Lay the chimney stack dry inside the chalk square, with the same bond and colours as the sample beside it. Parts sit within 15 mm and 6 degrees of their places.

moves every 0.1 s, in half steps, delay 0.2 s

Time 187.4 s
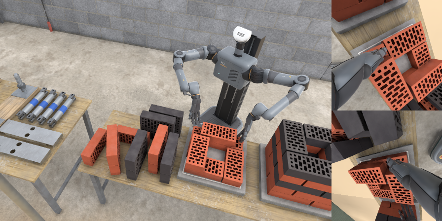C546 R570796519533510406492599507028t558603574i533642597m506653601r478644598e535760646 L632811506408540500462414534028t558397574i533357597m506347601r479364606e739743556

R500488500 L480496513496512501500
R500494500 L468496513499506504500
L456498514501502504500r500499499
R500496500 L448498516501502504500
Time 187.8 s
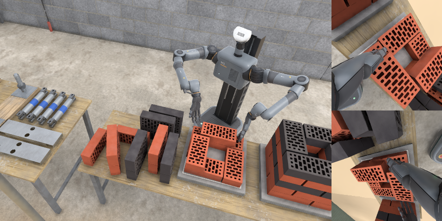C546 R570793519533510406492599507028t558603574i533642597m506653601r478644598e535759646 L629811509409541509466416541028t558397574i533357597m506347601r478356597e737743554

R500494500 L436498518i500502502m500501501r500501502
R496494499 L427498521i499505506r500503504
R490496500 L417498525i499505507
R488498503 L431498522i499506508m500508510r501507509
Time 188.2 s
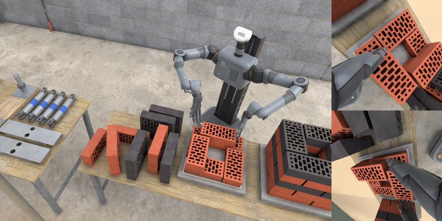C546 R571791519534510406492599507028t558603574i533642597m506653601r478644598e535759646 L620811511410544508463417542035t558397574i534351588m506340592r477349588e731741548

R491498504 L464498514504504507500i499507509m500509511r501507509
R498498502 L495500505501502506500m500510512r501507509
R502498500 L512500499501502506500i499508510m500511513r501508509
R502498500 L512498499501502504500i499507509m500508509r501509510
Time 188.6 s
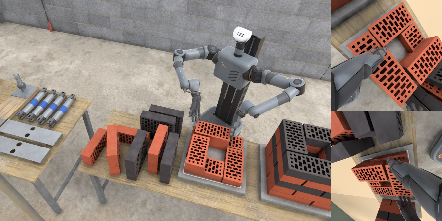C546 R569791519533510406492599507028t558603574i533642597m506653601r478644598e535759647 L613811513411545509463417542033t558397574i534353590m506343596r478351591e726741543

R502500500 L506498501501500504500i499508508m500507508r501508508
R503500497 Li499506506r501507507
L498498502m500505505
L497496503i499504504m500503503
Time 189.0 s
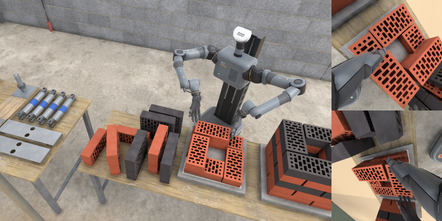C546 R570791519533510406492599507028t558603574i533642597m506653601r478644598e535759646 L616811512411544509464417543025t558397574i533361600m506350605r479359600e728741545

Li500503503r500503503
L497486503i500502502m500501501r500502502
R498498502 L497472503i500501501r500501501
R498494502 L497456503i500500501m499500500r500500501
